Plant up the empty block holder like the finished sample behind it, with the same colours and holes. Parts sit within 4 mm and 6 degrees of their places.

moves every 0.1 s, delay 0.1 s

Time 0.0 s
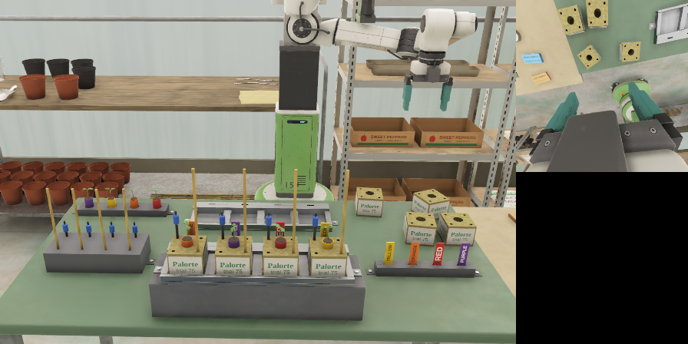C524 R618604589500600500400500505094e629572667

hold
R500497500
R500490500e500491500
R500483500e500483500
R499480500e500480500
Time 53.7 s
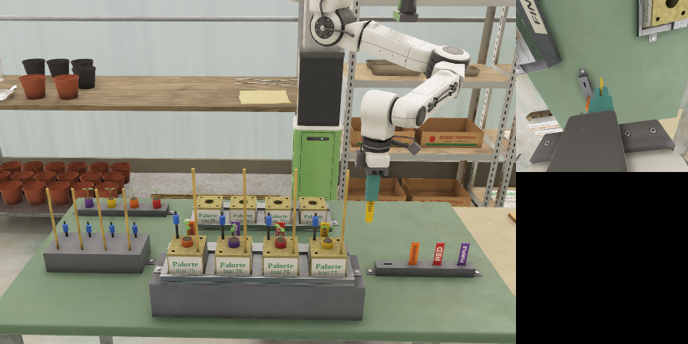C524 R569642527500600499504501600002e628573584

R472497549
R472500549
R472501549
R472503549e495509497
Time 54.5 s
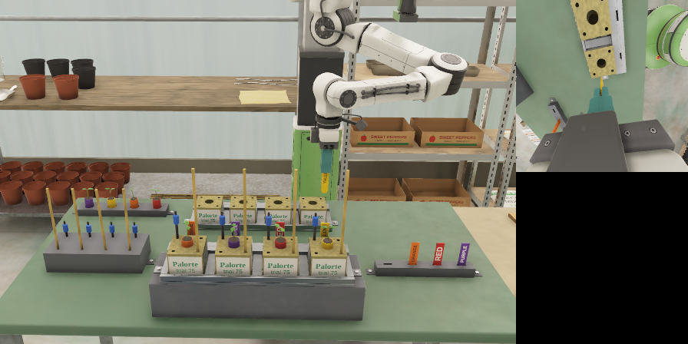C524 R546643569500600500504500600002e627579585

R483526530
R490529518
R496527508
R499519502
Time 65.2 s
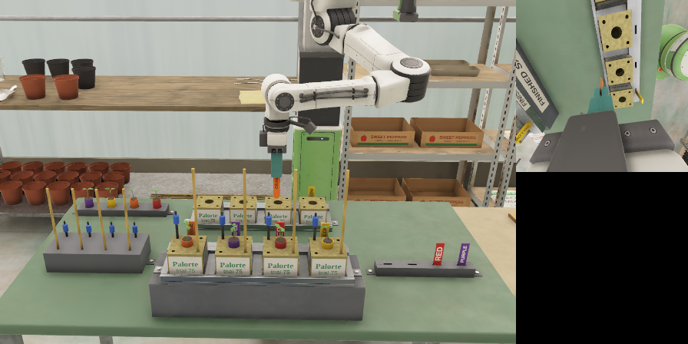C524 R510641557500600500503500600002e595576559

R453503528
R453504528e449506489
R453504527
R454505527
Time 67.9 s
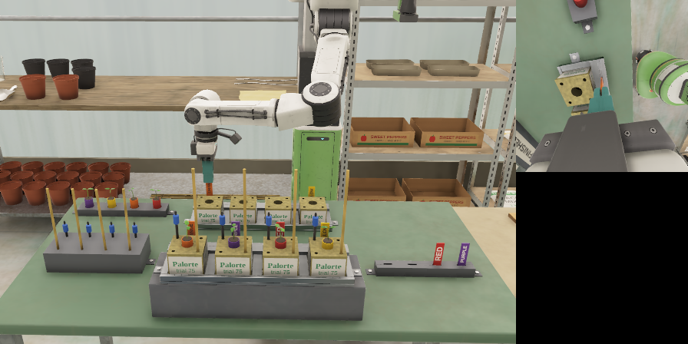C524 R463659585500600500503500600002e541591558

R504503500
R505503500
R505503500
R503504500
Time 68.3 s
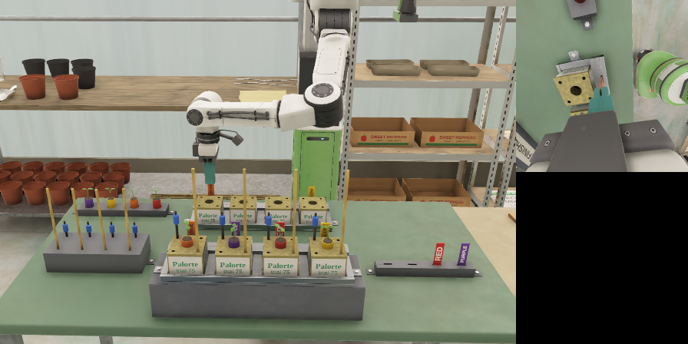C524 R465660585500600500503500600002e542591558

R501505500
R500505500
R500505501
R500506500
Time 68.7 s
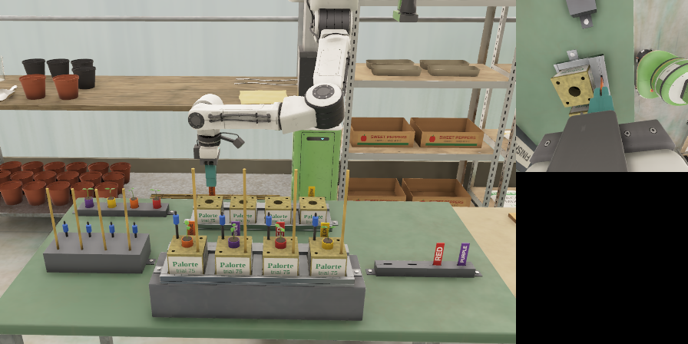C524 R465662585500600500503500600002e543592558

R500506500
R500506500
R500505500
R500505500
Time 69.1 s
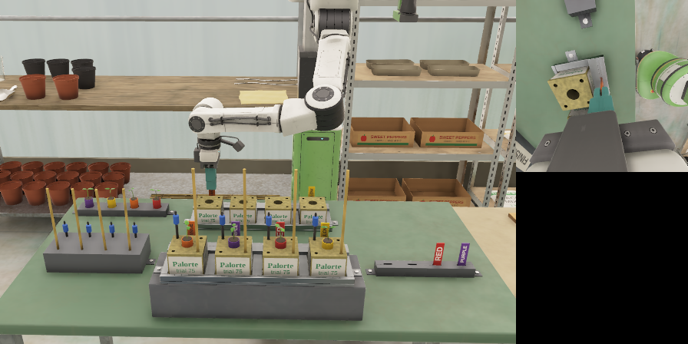C524 R465665585500600500503500600002e543594559

R500505500e498499500
R500504500
hold
hold
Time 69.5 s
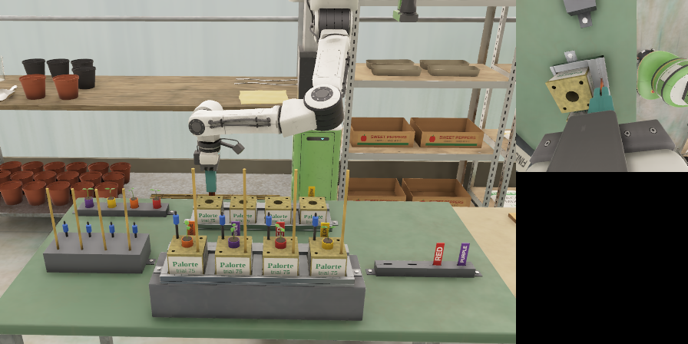C524 R465666585500600500503500600002e543594559

R501501501500500500520
hold
hold
R500501500
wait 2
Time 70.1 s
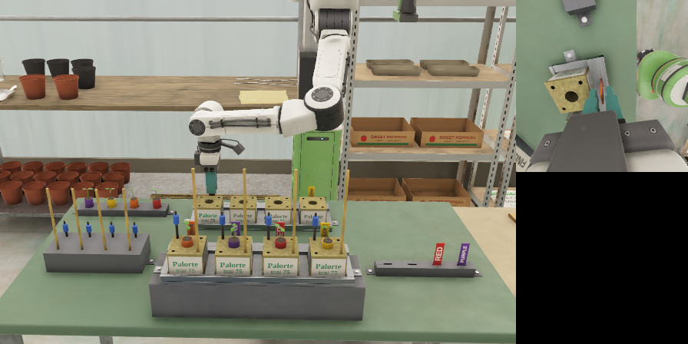C524 R465667585500600500503500600021e543594559

R500496501
R500484501
R501472500
R502465498
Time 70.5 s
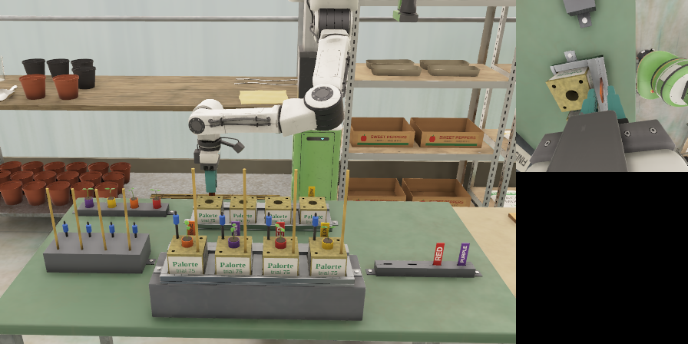C524 R465664585500600500503500600022e543593559

R508465496
R523471488e523482490
R537480480
R545486475
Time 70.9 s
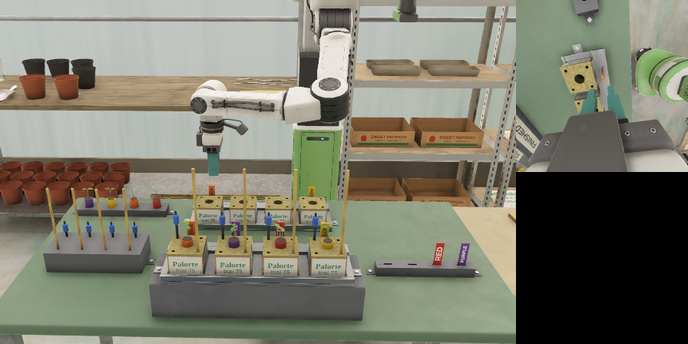C524 R470650583500600500503500600022e548586555

R548490475
R550493474e554488502
R550495474
R549496474
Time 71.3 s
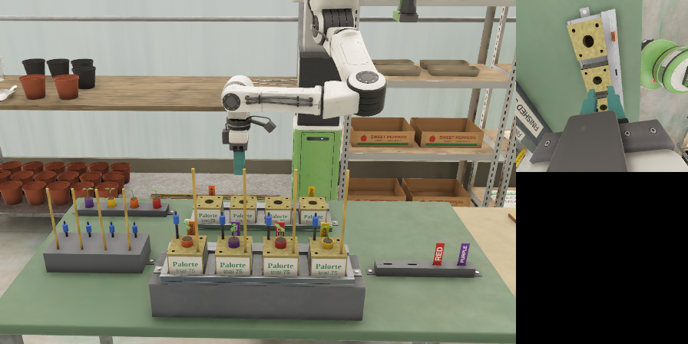C524 R490645572500600500503500600022e570582554

R549497474
R550497473
R550498473500500499500e546487517
R549499474
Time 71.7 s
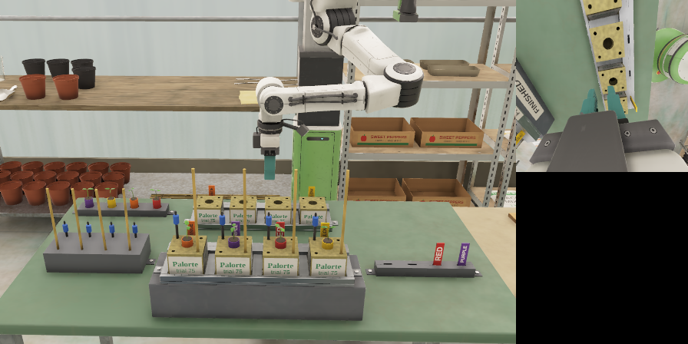C524 R511644560500600500503500600022e593578560

R549499474
R549500474
R549500473
R550501473e531490523
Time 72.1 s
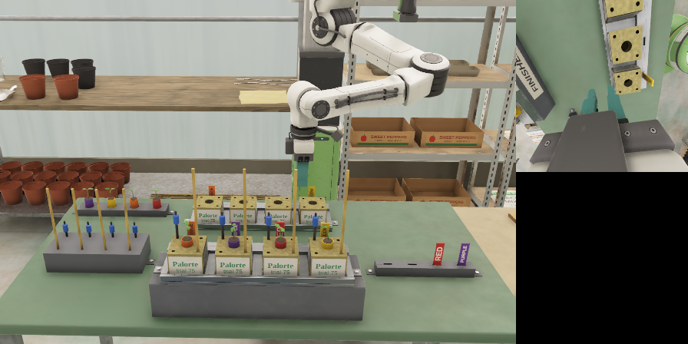C524 R532644549500600500503500600022e611574568

R550501474e527491522
R549502474e524492521
R549503474
R549503474
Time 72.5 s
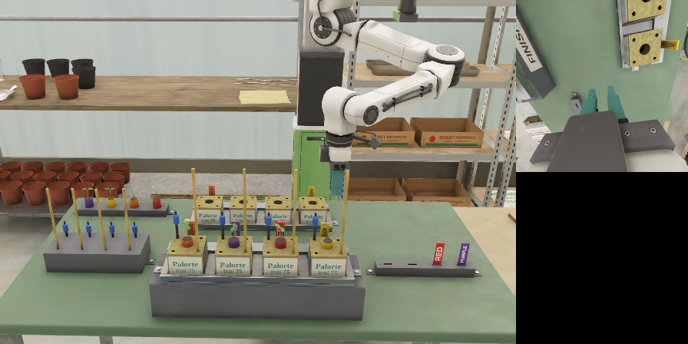C524 R553644537500600500503500600022e623571578

R549504474
R549505473
R549506474e508499510
R549506474e505498506
